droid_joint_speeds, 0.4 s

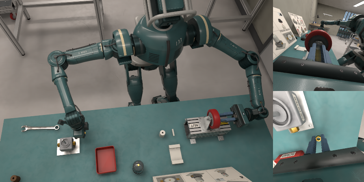R joints 77 92 -88 100 -90 78 107, 357 -510 39, 2 3 -100, -99 15 -1, 16. L joints 61 52 -70 70 -12 81 -100, 497 192 166, -12 -99 3, -99 12 -2, 17. Torso joints 330. Base. Camera 778 -345 1204, -45 14 -88, 25 97 2

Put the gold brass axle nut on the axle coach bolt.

[0.03, -0.09, 0.17, 0.21, 0.54, -0.12, -0.10, 0.88, 0.00, 0.00, 0.00, 0.00, 0.00, 0.00, 0.00, 0.84, 0.000, 0.000, 0.000, 0.000]
